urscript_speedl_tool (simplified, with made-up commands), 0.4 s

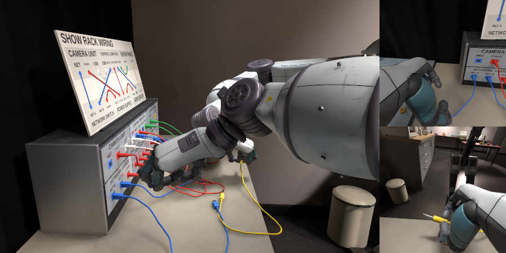R 202 414 962, 13 91 40, 94 1 -33, 0, tips 23 43 133, 28 69 135, 9 56 78. L -43 275 527, -16 88 44, 94 0 34, 21, tips 24 -29 133, 25 -87 135, 9 -54 92. Base. Camera 1275, 0 26 97, 100 1 0

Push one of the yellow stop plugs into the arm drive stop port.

right: speedl(in_tool([0.216, -0.070, 0.094, -0.23, 0.00, 0.47]), a=5)
right: rq_move(254)
right: set_thumb([0.000, 0.000, 0.000])
right: set_index([0.000, 0.000, 0.000])
right: set_middle([0.000, 0.000, 0.000])
left: speedl(in_tool([0.000, 0.000, 0.000, 0.00, 0.00, 0.00]), a=5)
left: rq_move(209)
left: set_thumb([0.000, 0.000, 0.000])
left: set_index([0.000, 0.000, 0.000])
left: set_middle([0.000, 0.000, 0.000])
set_base([0.000, 0.000, 0.000])
